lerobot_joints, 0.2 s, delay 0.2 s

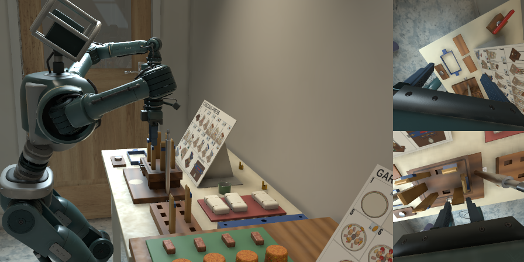R joints 116 27 -104 117 -70 78 86, 349 -56 198, -1 1 -100, -1 -100 -1, 35. L joints 140 61 -126 92 -68 99 -104, 440 383 305, 0 0 -100, 77 -63 0, 110. Torso joints 306. Base. Camera 39 -1617 658, 28 92 -26, 96 -28 3
{"right_j1.pos": 115.6, "right_j2.pos": 26.7, "right_j3.pos": -103.9, "right_j4.pos": 117.1, "right_j5.pos": -69.7, "right_j6.pos": 77.9, "right_j7.pos": 85.8, "right_grip.pos": 32, "left_j1.pos": 140.0, "left_j2.pos": 60.8, "left_j3.pos": -126.0, "left_j4.pos": 91.8, "left_j5.pos": -67.5, "left_j6.pos": 98.9, "left_j7.pos": -104.1, "left_grip.pos": 100, "t1.pos": 305.9, "forward.pos": 0.0, "left.pos": 0.0, "turn_left.pos": 0.0}

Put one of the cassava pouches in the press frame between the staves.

{"right_j1.pos": 119.6, "right_j2.pos": 31.7, "right_j3.pos": -97.1, "right_j4.pos": 110.4, "right_j5.pos": -63.2, "right_j6.pos": 89.5, "right_j7.pos": 64.6, "right_grip.pos": 32, "left_j1.pos": 140.0, "left_j2.pos": 60.8, "left_j3.pos": -126.0, "left_j4.pos": 91.8, "left_j5.pos": -67.5, "left_j6.pos": 98.9, "left_j7.pos": -104.1, "left_grip.pos": 100, "t1.pos": 305.9, "forward.pos": -0.1, "left.pos": 0.0, "turn_left.pos": 0.0}
